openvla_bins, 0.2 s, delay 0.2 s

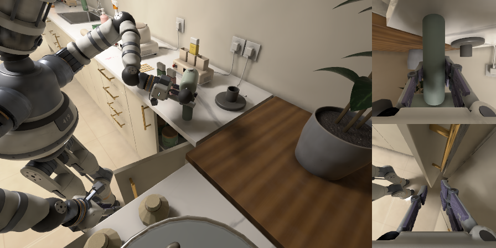R -252 286 606, 22 38 90, 84 39 -37, 30. L 18 -92 695, 92 34 21, 7 -66 75, 40. Camera 1404, 5 -75 -66

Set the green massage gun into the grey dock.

128 128 128 128 128 128 65 156 109 136 128 128 128 64
